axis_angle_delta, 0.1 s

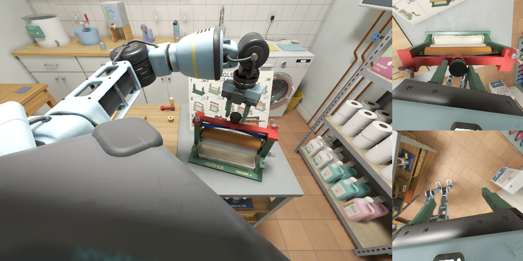R 307 -344 328, -1 0 -100, 0 -100 0, 110. L 501 233 245, 0 0 -100, 23 -97 0, 46. Base. Head 45 46. Camera 124 57 576, 50 49 -72, 70 -71 0

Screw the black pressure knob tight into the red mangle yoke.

right position: 0.0 0.0 0.0
left position: 0.0 -0.1 0.0; rotation: 0.01 0.01 1.00 27.0
base: 0.0 0.0 0.0
head: -0.1 0.0
